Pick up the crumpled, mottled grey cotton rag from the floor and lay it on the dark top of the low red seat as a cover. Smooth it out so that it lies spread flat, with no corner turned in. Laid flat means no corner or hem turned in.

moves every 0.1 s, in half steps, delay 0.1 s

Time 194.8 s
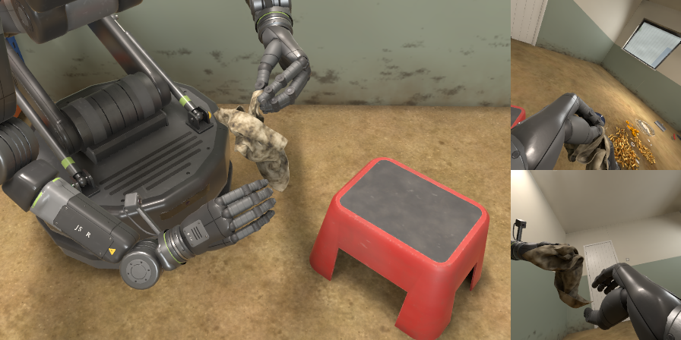C545 R496661398580505560538419456040t515519624i521574626m504575626r488575621l472577609e390643408 L500624415449534421416500554000t515459625i522450626m506450626r488453622l473451609e498637540

hold
R500498500497500499500
hold
hold
hold
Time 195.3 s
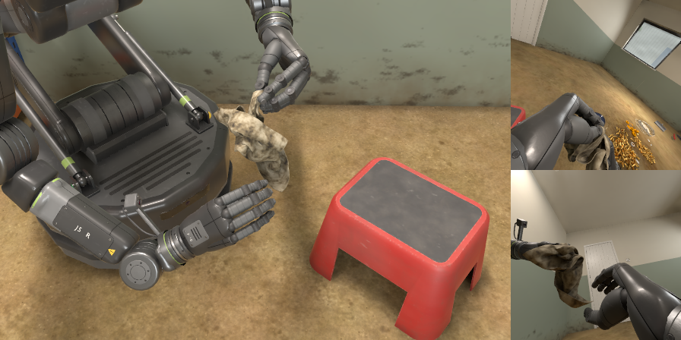C545 R496661398580505560538418457040t515519624i521574626m504575626r488575621l472577609e390643407 L500624415449534421416500554000t515459625i522450626m506450626r488453622l473451609e498637540

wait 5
R508498509t500504500i500494499m500495499r500496500l500495500
R520500515t500505501i500493500m500494500r500495500l500494500
R533500526t500505500l500494500
R537502528t500504500i500495500m500495500r500496500l500495500
R534502528t500505500i500494500m500495500r500496500l500495500
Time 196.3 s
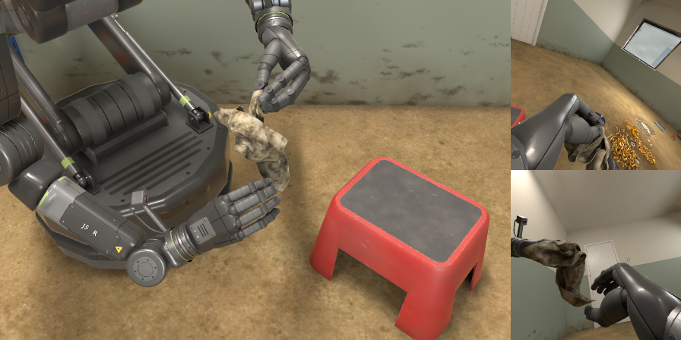C545 R499661401580505560538418457031t515523625i521568626m504569625r488571621l472571609e393643408 L500624415449534421416500554000t515459625i522450626m506450626r488453622l473451609e498637540

R525500519i500494500m500495500r500496500l500495500
R514498510t500505500i500494500m500495500r500496500l500495500
Rt500505500i500493500m500495500r500496500l500495500
Rt500505500i500494500m500495500r500496500l500495500
